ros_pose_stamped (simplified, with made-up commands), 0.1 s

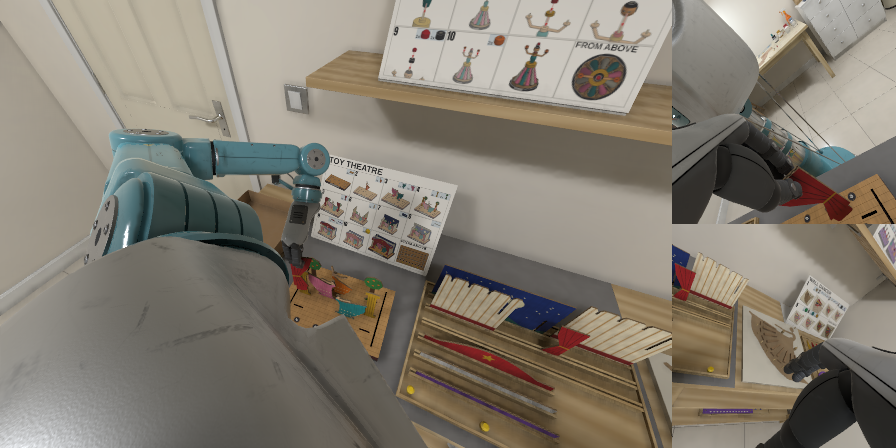R 395 -339 1074, 0 0 -100, 100 0 0, 96, tips 15 -12 123, 21 106 124, 4 106 125. L 187 440 992, -5 -7 -100, 64 77 -9, 0, tips 15 -41 124, 21 -54 125, 5 -54 125. Base. Head 60 45. Camera 74 70 1486, 35 61 -71, 87 -50 0
right_pose: {position: {x: 0.3949, y: -0.3394, z: 1.0739}, orientation: {x: -0.707, y: -0.707, z: 0.000, w: 0.000}}
right_gripper: {position: 0.0960}
right_thumb: {thumb_x: 0.0150, thumb_y: -0.0120, thumb_z: 0.1231}
right_index: {index_x: 0.0212, index_y: 0.1056, index_z: 0.1243}
right_middle: {middle_x: 0.0041, middle_y: 0.1063, middle_z: 0.1253}
left_pose: {position: {x: 0.1865, y: 0.4398, z: 0.9917}, orientation: {x: -0.339, y: -0.940, z: 0.043, w: 0.010}}
left_gripper: {position: 0.0000}
left_thumb: {thumb_x: 0.0154, thumb_y: -0.0406, thumb_z: 0.1243}
left_index: {index_x: 0.0207, index_y: -0.0542, index_z: 0.1251}
left_middle: {middle_x: 0.0047, middle_y: -0.0540, middle_z: 0.1252}
base: {forward: 0.0000, left: 0.0000, turn_left: 0.000}
head: {pan: 1.046, tilt: 0.792}

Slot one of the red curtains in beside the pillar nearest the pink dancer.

left_pose: {position: {x: 0.1754, y: 0.4371, z: 0.9627}, orientation: {x: -0.412, y: -0.910, z: 0.042, w: 0.014}}
left_thumb: {thumb_x: 0.0171, thumb_y: -0.0597, thumb_z: 0.1166}
left_index: {index_x: 0.0201, index_y: -0.0430, index_z: 0.1204}
left_middle: {middle_x: 0.0048, middle_y: -0.0464, middle_z: 0.1215}
